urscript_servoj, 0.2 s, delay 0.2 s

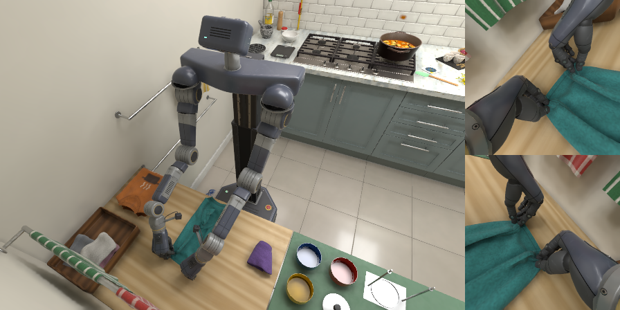R joints -10 36 9 44 21 -50 -33, 619 -70 800, -6 12 -99, 89 46 0, 0, tips 15 38 126, 20 52 126, 5 53 126, -13 48 122, -28 49 109. L joints -10 43 7 33 25 -47 -39, 636 50 799, -7 -12 -99, -84 54 -1, 0, tips 15 -37 125, 21 -51 126, 4 -49 125, -13 -47 122, -28 -49 109. Torso joints 672. Base. Camera 813 411 1899, -58 -33 -75, -44 90 -6
servoj([-0.1770, 0.6284, 0.1588, 0.7672, 0.3721, -0.8727, -0.5810]) # right
rq_move(255) # right
set_thumb([0.015, 0.038, 0.126]) # right
set_index([0.020, 0.052, 0.126]) # right
set_middle([0.005, 0.053, 0.126]) # right
set_ring([-0.013, 0.048, 0.122]) # right
set_little([-0.028, 0.049, 0.109]) # right
servoj([-0.1697, 0.7458, 0.1221, 0.5727, 0.4385, -0.8251, -0.6831]) # left
rq_move(255) # left
set_thumb([0.015, -0.037, 0.125]) # left
set_index([0.021, -0.051, 0.126]) # left
set_middle([0.004, -0.049, 0.125]) # left
set_ring([-0.013, -0.047, 0.122]) # left
set_little([-0.028, -0.049, 0.109]) # left
set_torso([0.672])
set_base([0.000, 0.000, 0.0000])

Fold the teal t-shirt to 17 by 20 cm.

servoj([-0.1750, 0.6199, 0.1597, 0.7734, 0.3731, -0.8756, -0.5832]) # right
set_thumb([0.019, 0.072, 0.110]) # right
set_index([0.019, 0.033, 0.118]) # right
set_middle([0.005, 0.044, 0.121]) # right
set_ring([-0.013, 0.047, 0.122]) # right
set_little([-0.028, 0.050, 0.109]) # right
servoj([-0.1676, 0.7335, 0.1227, 0.5838, 0.4389, -0.8303, -0.6855]) # left
set_thumb([0.018, -0.069, 0.111]) # left
set_index([0.020, -0.034, 0.118]) # left
set_middle([0.005, -0.043, 0.121]) # left
set_ring([-0.013, -0.048, 0.122]) # left
